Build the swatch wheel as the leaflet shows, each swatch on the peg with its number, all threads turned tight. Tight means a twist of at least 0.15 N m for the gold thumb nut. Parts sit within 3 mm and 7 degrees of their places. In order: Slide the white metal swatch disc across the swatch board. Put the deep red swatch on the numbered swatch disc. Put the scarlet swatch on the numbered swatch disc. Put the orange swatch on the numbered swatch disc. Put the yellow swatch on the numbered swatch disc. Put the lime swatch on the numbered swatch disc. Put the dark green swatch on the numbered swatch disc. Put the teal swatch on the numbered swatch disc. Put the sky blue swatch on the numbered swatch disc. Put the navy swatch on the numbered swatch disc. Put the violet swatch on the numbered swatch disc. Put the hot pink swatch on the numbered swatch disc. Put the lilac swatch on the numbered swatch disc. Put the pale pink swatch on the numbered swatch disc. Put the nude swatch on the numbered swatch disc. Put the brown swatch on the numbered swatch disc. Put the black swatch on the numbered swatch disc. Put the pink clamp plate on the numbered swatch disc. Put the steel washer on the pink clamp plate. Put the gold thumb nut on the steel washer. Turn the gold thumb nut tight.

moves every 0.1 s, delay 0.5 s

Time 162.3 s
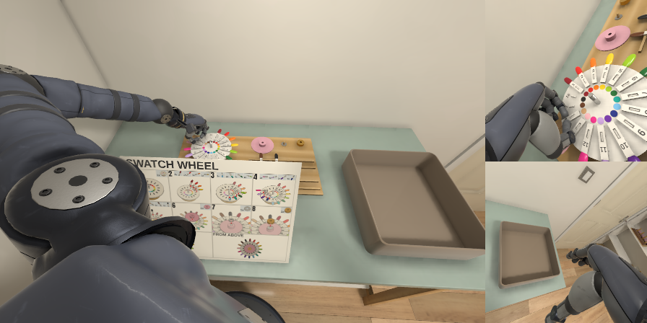C552 R604557277500600500568500573096t515488623i521606624m504606625r487607622l472604602e624537193 L458648395501600501439501421001t517466606i519445608m507457570r490459562l479461557e400553328 E543551

L502486499500501500500m500500502r500501501l500500501
L511480496500505500500r500501502
L526480492500511500500
L540486487500518500500
L552494484500523500500
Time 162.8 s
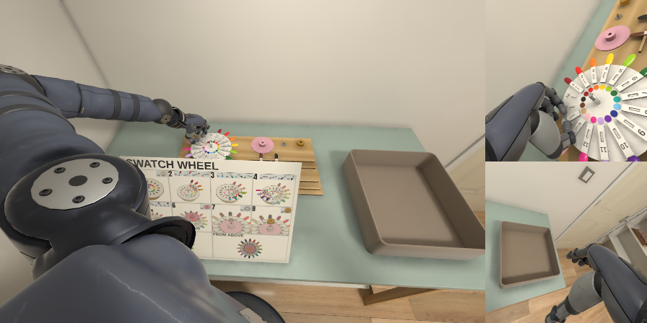C552 R604557277500600500568500573096t515488623i521606624m504606625r487607622l472604602e624537193 L458648395501600501439501421003t517467607i518440608m507457572r490459564l479461559e400553328 E543551

L559501482500525500500
L560506481500526500500e529507527
L559510481500526500500e534506528
L557513482500525499500e540509528
L552517483499523499500
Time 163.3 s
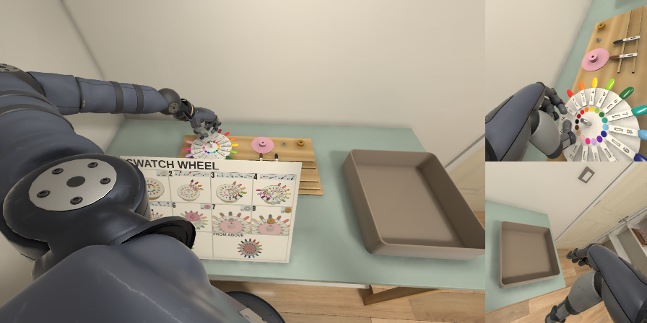C552 R604557277500600500568500573096t515488623i521606624m504606625r487607622l472604602e624537193 L469640392501600501427502432003t517467607i518439608m507457574r490460566l478461559e400552328 E543551

L545519485500520500500
L534519489500515500500
L519518493500509499500
L508514497500504499500
L502506499
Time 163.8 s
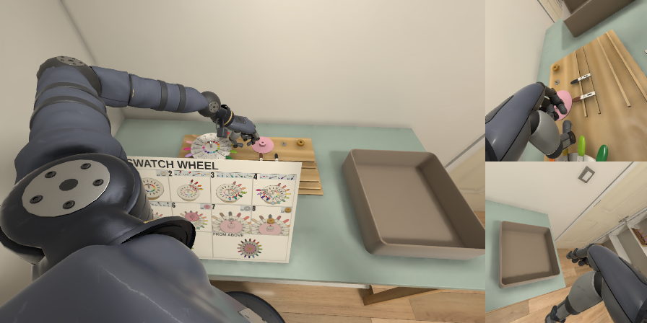C552 R604557277500600500568500573096t515488623i521606624m504606625r487607622l472604602e624537193 L504644381502600500402502479003t517467607i518439608m507457574r490460566l478461559e417557342 E543551

hold
hold
hold
L500506500501500500500
L500511500
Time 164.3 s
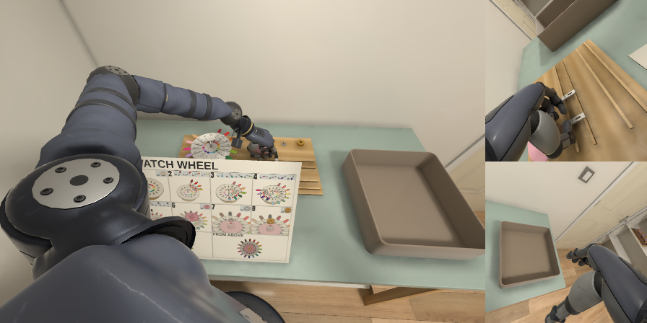C552 R604557277500600500568500573096t515488623i521606624m504606625r487607622l472604602e624537193 L517653376502600499400502499003t517467607i518439608m507457574r490460566l478461559e431564349 E543551

L500511500
L500507500
L500503500
hold
hold
Lt500496500i501505500
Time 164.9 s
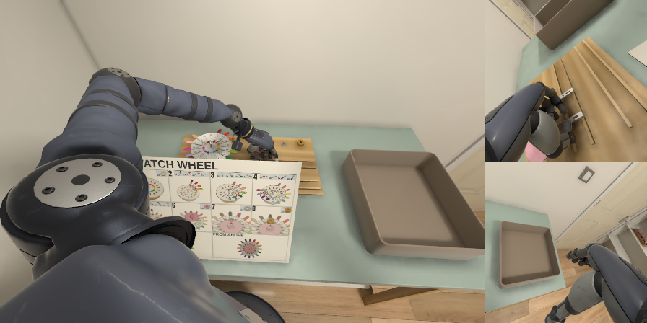C552 R604557277500600500568500573096t515488623i521606624m504606625r487607622l472604602e624537193 L517656376502600500400502499003t517467607i518439608m507457574r490460566l478461559e432566349 E543551

hold
Lt500496500i501505500
L500500500i500505500
Lt500502499i500502499
Lm500500498r500499498l501500499
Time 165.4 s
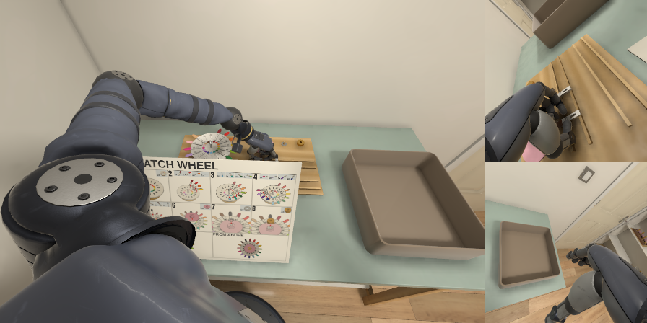C552 R604557277500600500568500573096t515488623i521606624m504606625r487607622l472604602e624537193 L517658376502600500400502499003t517467607i518439608m507457574r490460566l478461559e433567349 E543551

Lt500500498l501500498
Lt500498499i500502499m500500497r500500497
Lr500500498l500500498
L500499500
L500498500m500500499
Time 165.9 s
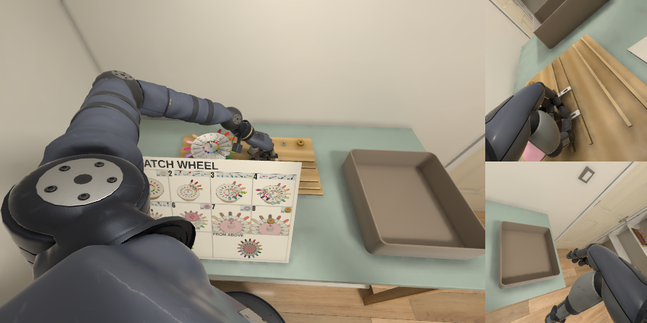C552 R604557277500600500568500573096t515488623i521606624m504606625r487607622l472604602e624537193 L517658376502600500400502499000t517465607i519445609m507457574r490460566l478461559e433567349 E543551

L500493500
L499487500
L497484501500499501500
L494485502500498501500
L490486504500497500500e489489497
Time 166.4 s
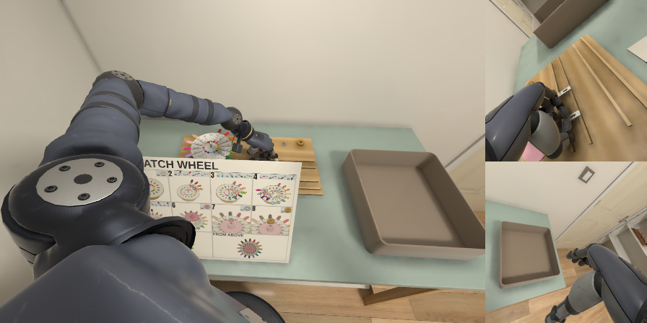C552 R604557277500600500568500573096t515488623i521606624m504606625r487607622l472604602e624537193 L517658376502600500400502499000t517465606i519445608m507457571r491460563l479461557e433567349 E543551

L487488505500497500500e488491496
L485488507500496500500e485492494
L482489507499495500500e484493493
L477490509499494500500e483494492
L474490511500493500500e482493491
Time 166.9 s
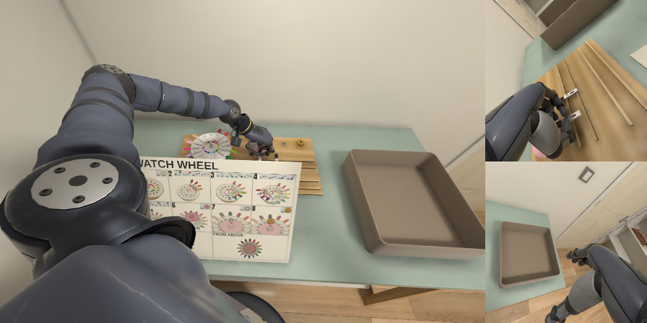C552 R604557277500600500568500573096t515488623i521606624m504606625r487607622l472604602e624537193 L515651377501600501400501497000t517465606i519445608m507457570r491460563l479461557e430563348 E543551

L469490513500491500500
L463491515500489500500
L457492518500488500500
L452494520500487500500
L450497521500486501500
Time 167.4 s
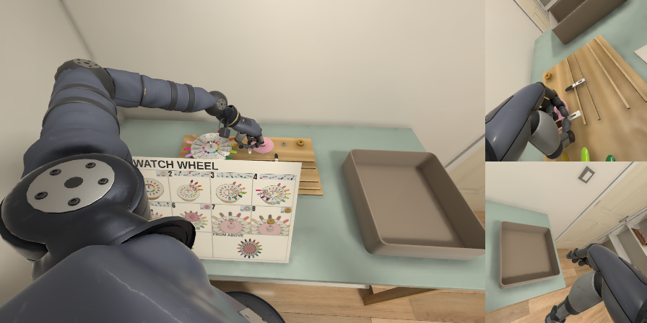C552 R604557277500600500568500573096t515488623i521606624m504606625r487607622l472604602e624537193 L506645381501600500401501489000t517465606i519445608m507457570r491460563l479461557e422559345 E543551

L452500520499487501500
L458504518500488500500
L466507515500490500500
L478511509500494500500
L489513505500497500500
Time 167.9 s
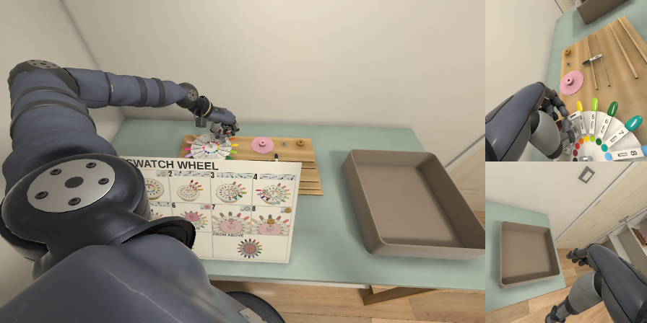C552 R604557277500600500568500573096t515488623i521606624m504606625r487607622l472604602e624537193 L484640390502600501405502468000t517465606i519445608m507457570r491460563l479461557e409556337 E543551

L496509502
hold
hold
hold
L499501499500499501500
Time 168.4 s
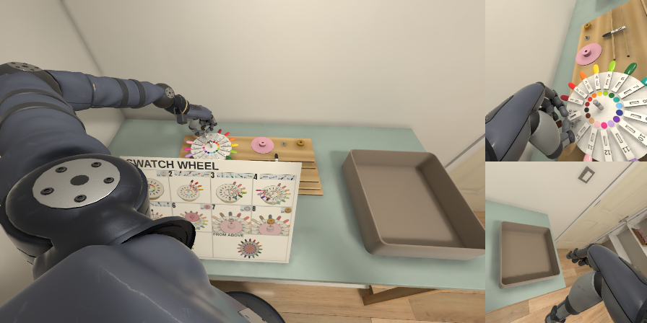C552 R604557277500600500568500573096t515488623i521606624m504606625r487607622l472604602e624537193 L464643399501600500414501450000t517465606i519445608m507457570r491460563l479461557e404554333 E543551

L499502499
L499502500501499500500
L500502500
L500502500500500500500
L501502500
L501501501
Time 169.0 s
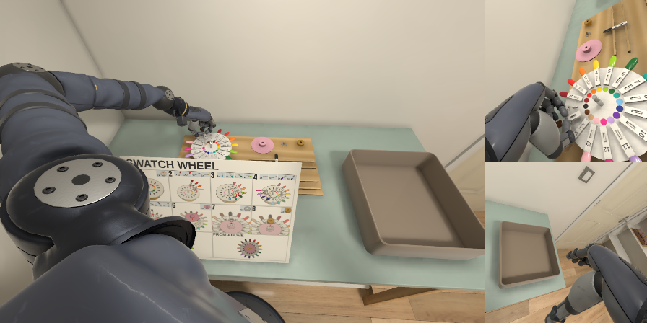C552 R604557277500600500568500573096t515488623i521606624m504606625r487607622l472604602e624537193 L462646399500600500414501448000t517465606i519445608m507457570r491460563l479461557e404555333 E543551

L502501501
L501501500
L499501499
L498500499
L498500499
